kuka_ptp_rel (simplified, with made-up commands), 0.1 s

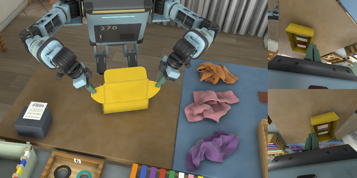R joints 120 33 -74 73 106 -88 -51, 613 -148 165, -4 46 -89, -100 -5 2, 2. L joints 118 35 -72 81 103 -86 -40, 598 141 162, 1 -45 -90, 100 5 -2, 2. Torso joints 344. Camera 1501 -100 1033, -71 10 -70, 12 99 2

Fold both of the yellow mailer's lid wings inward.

R: PTP_REL {A1 0.22, A2 1.43, A3 -0.08, A4 3.22, A5 -0.88, A6 1.54, A7 5.54}
R: GRIP(0.0)
L: PTP_REL {A1 0.93, A2 1.30, A3 -1.05, A4 2.98, A5 -0.71, A6 1.80, A7 5.78}
L: GRIP(0.0)
SET_torso({t1 -2.0})
